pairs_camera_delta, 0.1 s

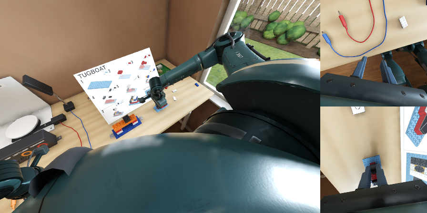R -12 -4 673, 3 44 90, -60 -71 37, 15. L -336 279 389, 1 60 80, 99 -9 5, 38. Base. Head -37 54. Camera 1348, 0 -59 -80

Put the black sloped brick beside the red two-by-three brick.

R: position x=+0 y=+2 z=+4 rotation rx=-3.0 ry=+0.0 rz=+0.0 grip=-15 | L: position x=+0 y=+0 z=+0 | base forward=+0 left=+0 turn_left=+0.0
